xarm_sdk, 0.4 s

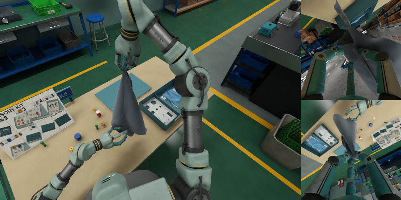R 519 -121 661, 18 12 -98, 62 75 20, 0, tips 0 -5 148, 8 5 149, -6 4 149. L 460 -68 237, 31 -92 -24, 95 32 0, 41, tips 0 28 147, 24 -14 146, -25 -14 146. Base. Camera 14 -30 1062, 59 -25 -77, -33 -94 5
right.set_servo_cartesian([519.3, -120.5, 661.0, 168.2, 3.6, 139.6])
right.set_gripper_position(0)
right.move_thumb(0.0, -4.8, 148.2)
right.move_index(8.0, 5.3, 148.9)
right.move_middle(-5.9, 3.8, 148.9)
left.set_servo_cartesian([459.8, -68.4, 237.2, 179.4, 76.3, 107.9])
left.set_gripper_position(244)
left.move_thumb(0.0, 28.3, 146.6)
left.move_index(24.5, -14.3, 146.1)
left.move_middle(-24.7, -14.4, 146.4)
base.move(0.0, 0.0, 0.0)

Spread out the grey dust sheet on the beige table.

right.set_servo_cartesian([519.3, -120.5, 661.1, 168.2, 3.6, 139.6])
right.set_gripper_position(52)
right.move_thumb(0.0, 10.3, 139.8)
right.move_index(-10.4, -5.9, 136.1)
right.move_middle(12.9, -7.4, 136.2)
left.set_servo_cartesian([460.2, -77.5, 235.7, 179.4, 76.3, 107.9])
left.set_gripper_position(245)
left.move_thumb(0.0, 28.6, 146.7)
left.move_index(25.0, -14.7, 146.5)
left.move_middle(-25.0, -14.4, 146.7)
